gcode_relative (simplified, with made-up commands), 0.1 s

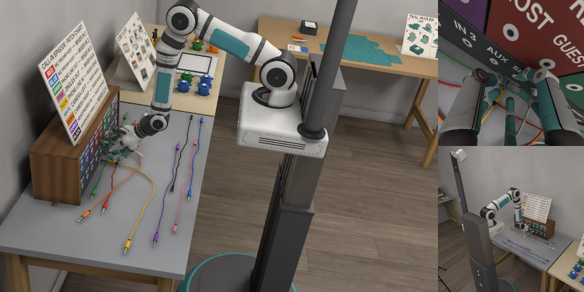R 635 -39 67, 73 2 -68, -18 -96 -23, 39, tips 0 -28 146, 31 -10 148, 13 22 147, -18 22 146, -27 -10 147. Camera 221 1493 1169, 0 -84 -55, -99 -8 13

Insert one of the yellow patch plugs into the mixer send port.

G91 G1 X-2.6 Y-0.1 Z-0.2 A0.0 B0.6 C-0.6 S39.5
M100 (index) -1.0 0.3 0.0
M100 (middle) 0.9 0.1 0.1
